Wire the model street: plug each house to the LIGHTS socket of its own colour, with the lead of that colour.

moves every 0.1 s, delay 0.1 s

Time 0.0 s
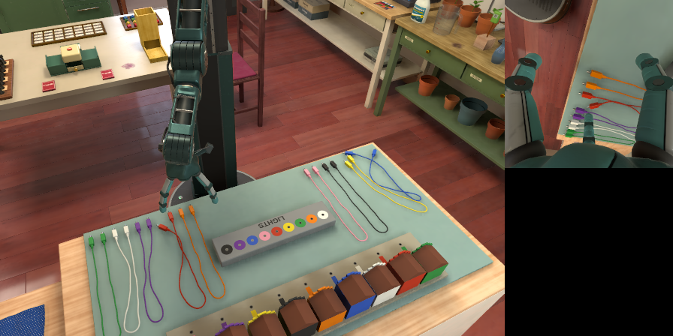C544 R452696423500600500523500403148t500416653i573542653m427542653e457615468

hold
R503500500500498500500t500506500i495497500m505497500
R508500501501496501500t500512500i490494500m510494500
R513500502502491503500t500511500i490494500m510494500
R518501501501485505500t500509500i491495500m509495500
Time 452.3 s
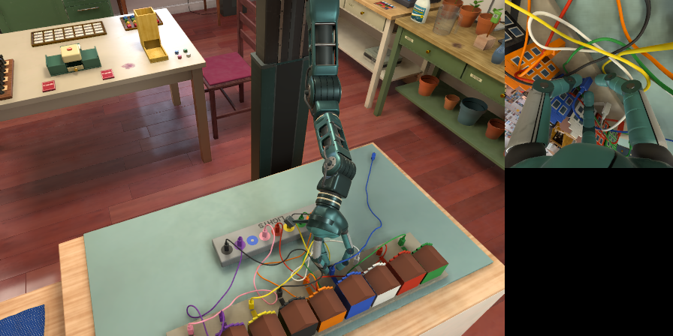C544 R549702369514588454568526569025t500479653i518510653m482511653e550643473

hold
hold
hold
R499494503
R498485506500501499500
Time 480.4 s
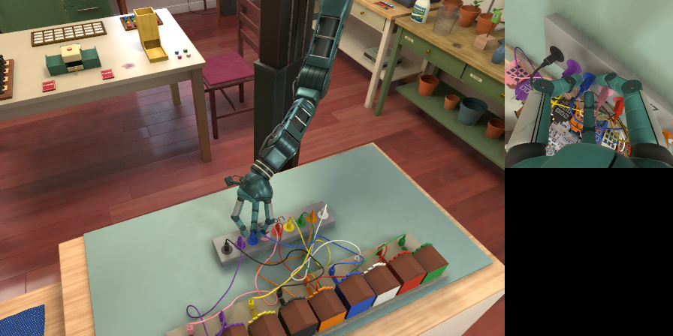C544 R500699392494585447591527532025t500479653i518510653m482510652e545644488

R500483505501500500500
R500471506
R501463507502500499500
R501456508502500499500
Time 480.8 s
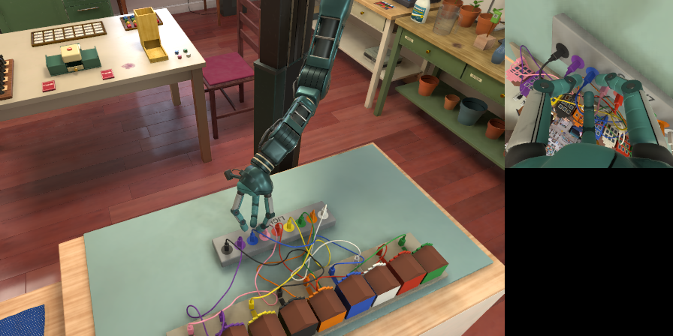C544 R500693394494585448591526533025t500479653i518510653m482510652e545645490

R500454511
R496457519
R491465529
R487478538499500500500
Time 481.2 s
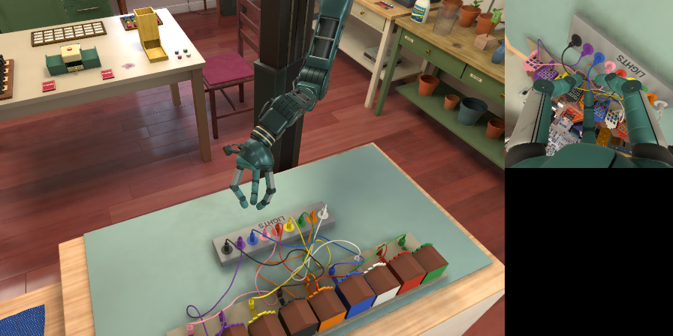C544 R499674399494586449591525533025t500479653i518510653m482510652e545646492

R483488542498500500500
R484494538
R487496530499499500500
R492498520
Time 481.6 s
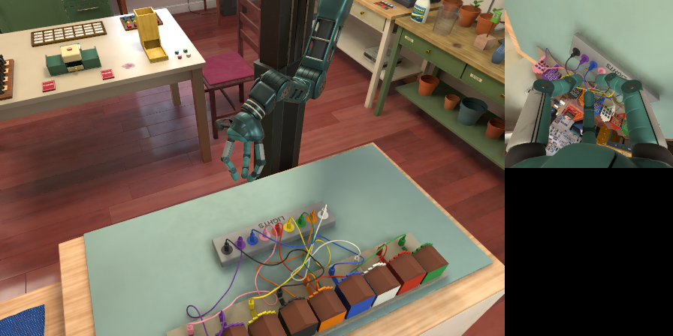C544 R493667415494585448591526532025t500479653i518510653m482510652e543651501

R495499511
R498499504
hold
hold
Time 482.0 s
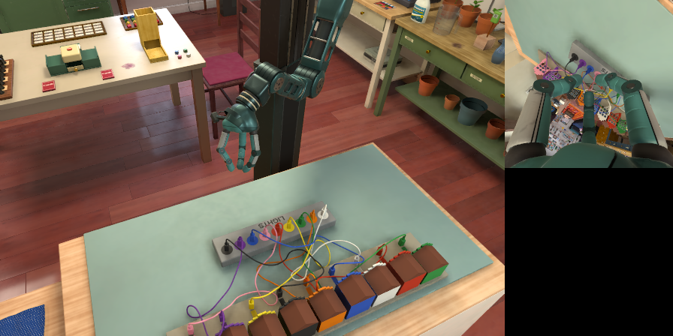C544 R490666421495585447591526533025t500479653i518510653m482510652e543653505

R500500500
hold
hold
hold
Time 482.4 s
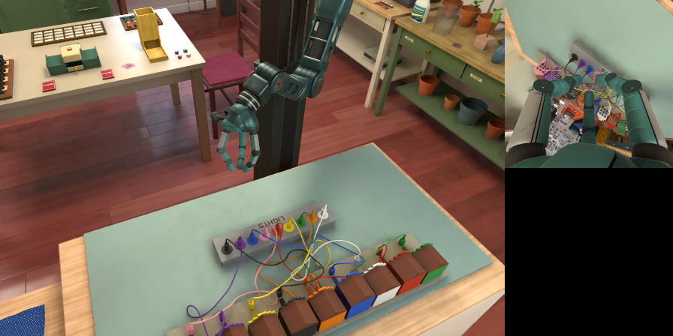C544 R490666421495585447591526533025t500479653i518510653m482510652e543653505

hold
hold
hold
hold
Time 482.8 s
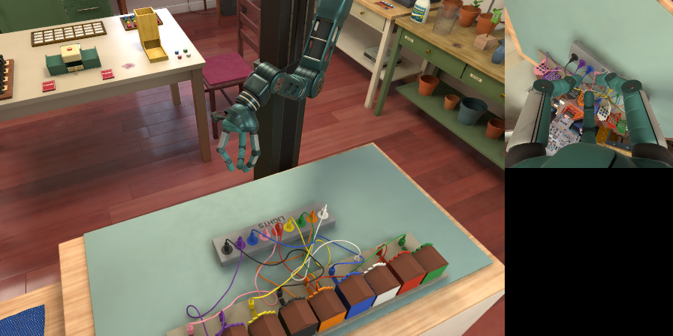C544 R490666421495585447591526533025t500479653i518510653m482510652e543653505

done
